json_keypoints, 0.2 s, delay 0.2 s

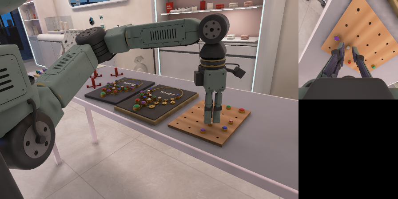R 571 -339 48, 0 0 -100, 95 31 0, 22. Base. Camera 23 -373 346, 85 35 -40, 35 -93 -9
{"arm": {"points": [571.2, -339.1, 168.2, 550.9, -346.1, 48.3, 591.3, -332.9, 48.2]}, "base": [0.0, 0.0, 0.000]}

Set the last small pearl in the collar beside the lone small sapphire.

{"arm": {"points": [572.3, -339.3, 152.8, 552.0, -346.4, 32.9, 592.4, -333.2, 32.8]}, "base": [0.0, 0.1, 0.000]}
